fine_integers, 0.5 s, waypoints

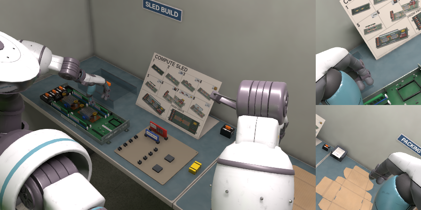R 429 -545 532, 0 0 -100, 100 0 0, 119, tips 21 -14 152, 30 130 154, 6 130 155. L 636 356 120, 2 -4 -100, -100 0 -2, 50, tips 21 -23 153, 34 -94 155, 9 -93 154. Base. Camera -206 -756 1133, 60 52 -60, 67 -75 2
42912,-54489,53151,22205,22203,-72,11900,2133,-1362,15190,2994,12959,15360,576,13026,15451,63628,35582,12037,22110,-22125,736,5041,2121,-2269,15293,3409,-9351,15483,930,-9349,15445,0,0,0

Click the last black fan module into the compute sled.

42913,-54515,53105,22210,22211,-48,11900,2125,-1353,15192,2996,12954,15362,572,13023,15453,64342,16840,12015,22066,-22042,933,5024,2128,-2241,15294,3406,-9358,15480,928,-9355,15440,0,-5,-3
